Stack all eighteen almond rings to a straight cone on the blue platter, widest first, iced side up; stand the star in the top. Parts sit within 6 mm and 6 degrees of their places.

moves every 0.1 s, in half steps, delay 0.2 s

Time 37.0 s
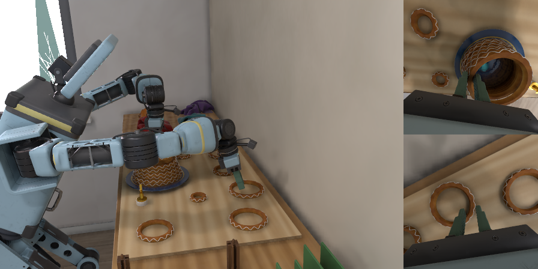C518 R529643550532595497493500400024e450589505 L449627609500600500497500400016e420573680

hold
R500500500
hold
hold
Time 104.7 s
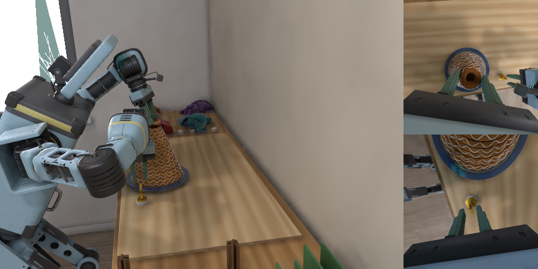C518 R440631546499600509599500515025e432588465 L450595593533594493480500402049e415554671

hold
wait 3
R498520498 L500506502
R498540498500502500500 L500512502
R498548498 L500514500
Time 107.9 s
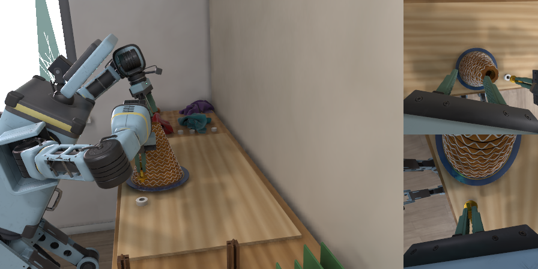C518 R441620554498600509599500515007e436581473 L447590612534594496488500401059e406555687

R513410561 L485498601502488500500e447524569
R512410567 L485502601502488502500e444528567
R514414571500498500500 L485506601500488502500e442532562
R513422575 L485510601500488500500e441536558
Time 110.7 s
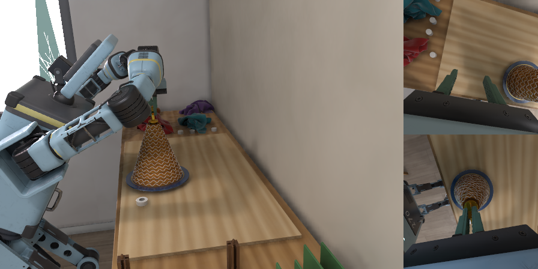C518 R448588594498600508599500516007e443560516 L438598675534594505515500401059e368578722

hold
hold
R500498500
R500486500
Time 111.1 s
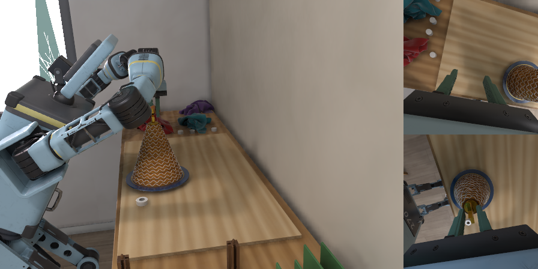C518 R448589594498600508599500516026e443561516 L438598675534594505515500401059e368578722

R500472500
R501456496
R502448486500504498534
R508464449502514498500
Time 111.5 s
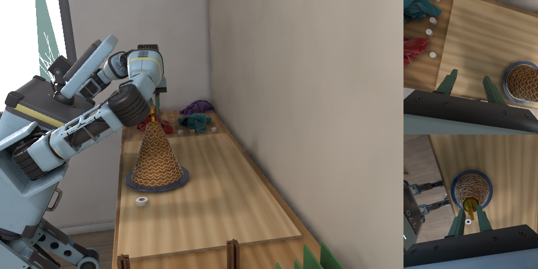C518 R448584594498600508599500516026e442558517 L438598675534594505515500401059e368578722

R513486409505526497500
R519502388505530497500
R517508387505532497500e480514388
R516514391505530497500e473518393
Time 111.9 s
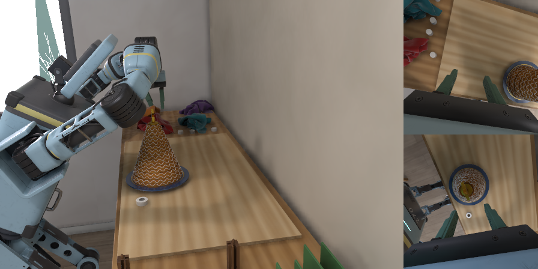C518 R451579577502599511600498500060e440558501 L438598675534594505515500401059e368578722

R516516391505530497500e469524396
R516520391502532498500e466532402
R516524391502532498500e461536407
R516528393505530497500e454538412
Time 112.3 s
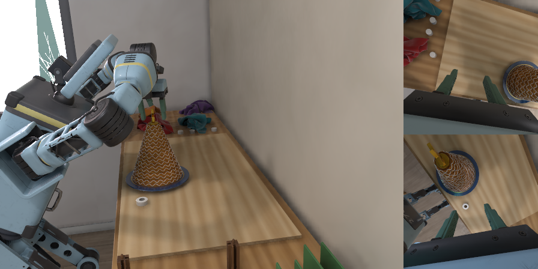C518 R454582554508599514597496476060e433563478 L438597675534594505515500401059e368578722

R516528393505530497500e450540416
R516530393503532496500e447540423
R515532395503530496500e443540431
R513532411502526498500
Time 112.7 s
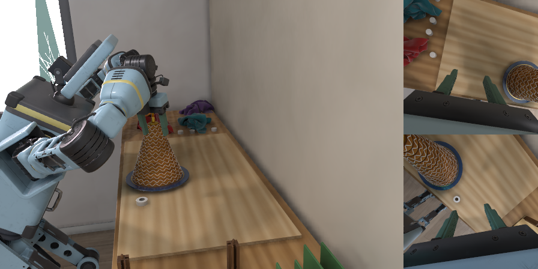C518 R458588530514598515589495454060e422572460 L438597675534594505515500401059e368578722

R510528429502522498500
R507522453502514498500
R507514469500510498500
R502506486
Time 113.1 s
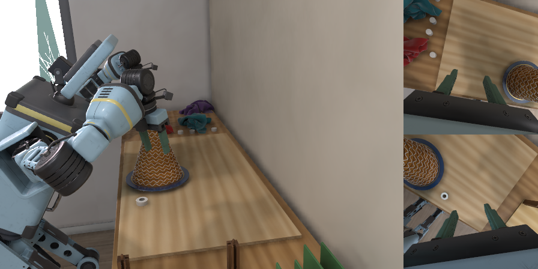C518 R460594515517597515581495441060e414578452 L438598675534594505515500401059e369578722

R501502496
hold
hold
hold
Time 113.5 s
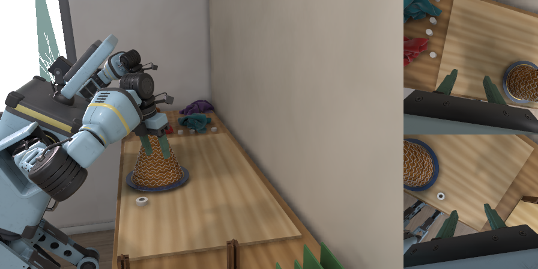C518 R461595513518597514579494439060e412580449 L438598675534594505515500401059e369578722

hold
hold
hold
hold
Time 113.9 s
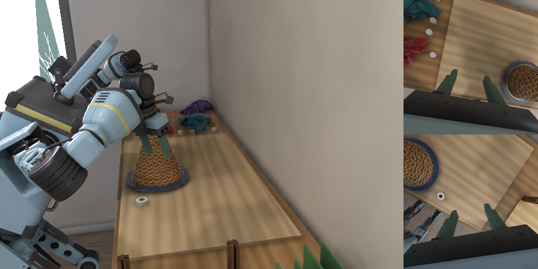C518 R461595513518597514579494439060e412580449 L438598675534594505515500401059e369578722

hold
hold
hold
hold
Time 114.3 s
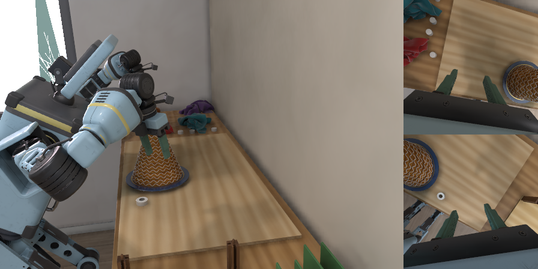C518 R461595513518597514579494439060e412580449 L438598675534594505515500401059e369578722

done
